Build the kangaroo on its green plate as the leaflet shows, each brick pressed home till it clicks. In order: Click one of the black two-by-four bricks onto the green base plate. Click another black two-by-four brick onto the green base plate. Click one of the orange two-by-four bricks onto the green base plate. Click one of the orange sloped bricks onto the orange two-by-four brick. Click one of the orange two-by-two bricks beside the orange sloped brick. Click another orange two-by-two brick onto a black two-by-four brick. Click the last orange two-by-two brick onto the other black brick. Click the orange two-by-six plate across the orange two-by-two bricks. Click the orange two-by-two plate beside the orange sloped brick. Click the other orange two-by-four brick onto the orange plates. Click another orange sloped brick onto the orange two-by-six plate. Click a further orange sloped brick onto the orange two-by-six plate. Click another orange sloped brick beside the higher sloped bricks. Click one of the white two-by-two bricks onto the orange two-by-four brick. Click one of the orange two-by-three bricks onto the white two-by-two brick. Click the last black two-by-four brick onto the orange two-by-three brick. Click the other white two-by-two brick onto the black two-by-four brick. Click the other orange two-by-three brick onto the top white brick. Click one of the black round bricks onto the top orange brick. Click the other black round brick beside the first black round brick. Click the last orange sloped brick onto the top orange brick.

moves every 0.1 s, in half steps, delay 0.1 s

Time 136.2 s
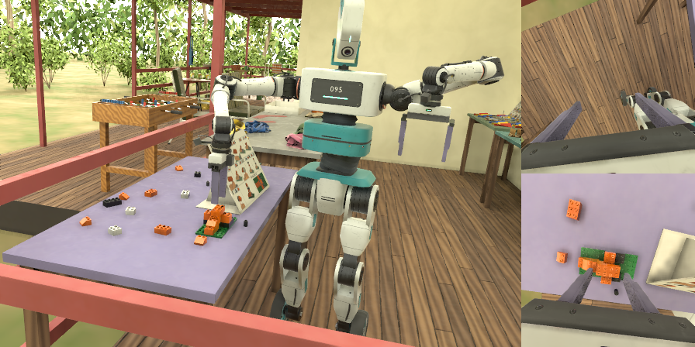C515 R472631623500600500524500597073e467538694 L640578610500600500409500542128e703503650

R452502527500504500500
R425504543500508500500
R406506555501510502500
R395506567501512502500
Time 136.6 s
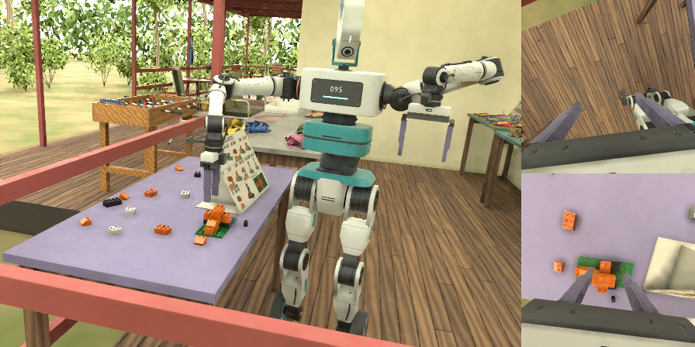C515 R460631630499600500528500596053e463538702 L640578610500600500409500542128e703503650

R393506572501514502500
R395508575500516502500
R398508578500516502500e482498547
R401506583501516502500
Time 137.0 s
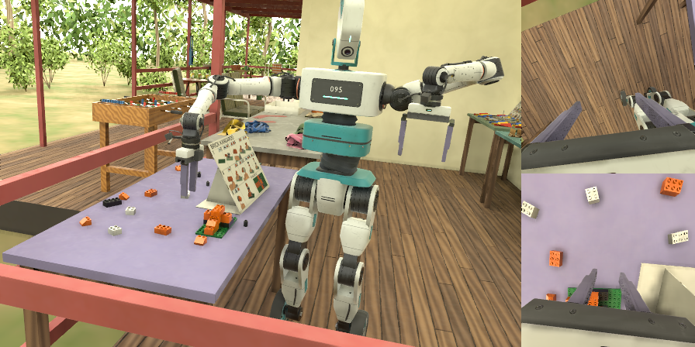C515 R437633646498600501538500592053e458539714 L640578610500600500409500542128e703503650

R404506587501518504500
R410508595501518502500
R414506598501518502500
R423508602503520503500
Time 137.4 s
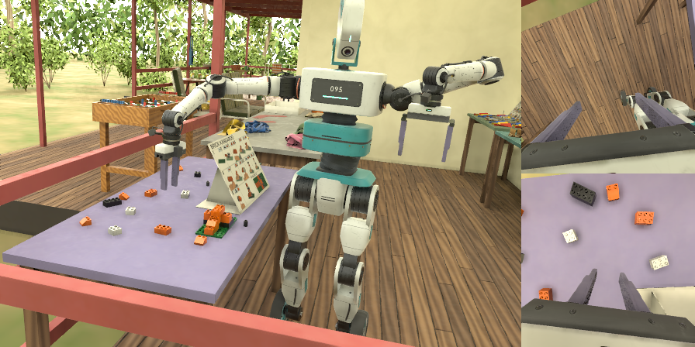C515 R416634666497600502550500587053e456540725 L640578610500600500409500542128e703503650

R430508606503520503500
R439508613501520502500
R446508618501520504500
R455506621501520504500
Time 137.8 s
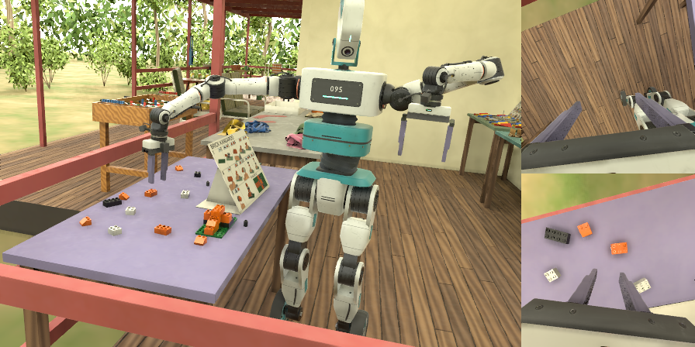C515 R403636687496600504561499579053e455541734 L640578610500600500409500542128e703503650

R465506623501520502500
R473508625504518501500
R481508627503518503500
R491508628501518502500
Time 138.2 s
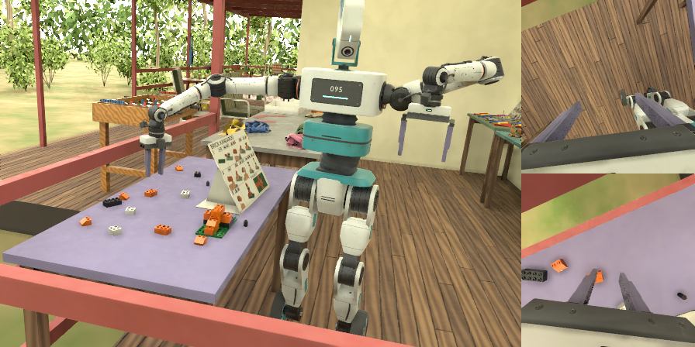C515 R395638714495600506572500569053e456540748 L640578610500600500409500542128e703503650

R497506629502518500500
R503506629502518500500
R509506628502516500500
R516506628501516502500
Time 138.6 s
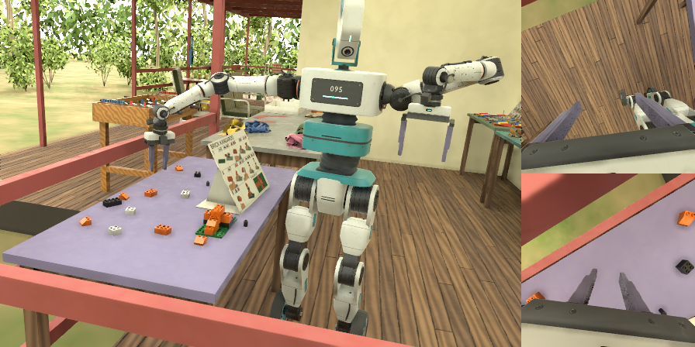C515 R394639746494600508582500557053e461538766 L640578610500600500409500542128e703503650

R520506629501516502500e528492561 Le498500500
R522506625502514500500e528496552
R523506613502510500500e524496543
R519504591502508500500e519492530
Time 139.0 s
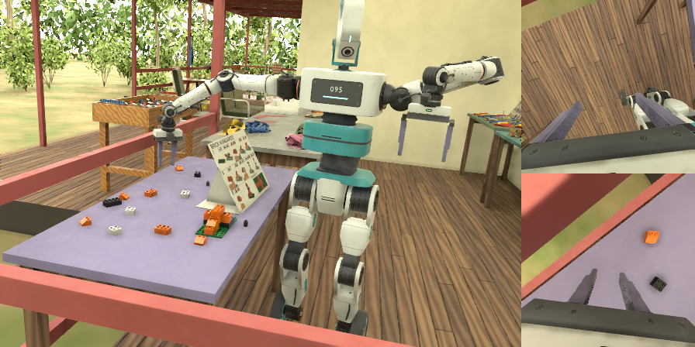C515 R398641773494599510588500548053e467536778 L640578610500600500409500542128e703503650

R514502561e510496517
R507502531502502499500e504498507
Re501502502
R500500500
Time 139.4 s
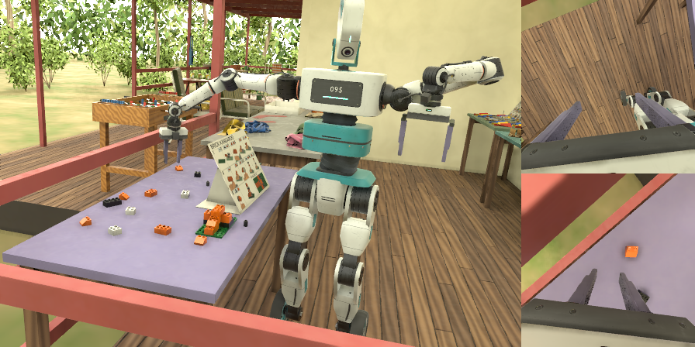C515 R401641784495599510589500545053e469535780 L640578610500600500409500542128e703503650

R500500502500500500500
hold
hold
B500500501
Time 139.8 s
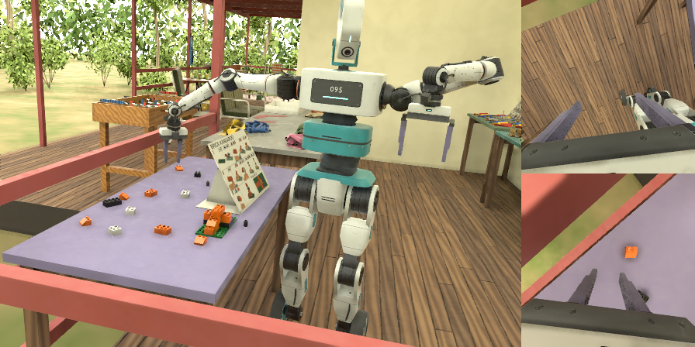C515 R401641785495599511589500545053e469535780 L640578610500600500409500542128e703503650

B500500511
B500500528
R499500496 L502500500 B500500545
B500500554
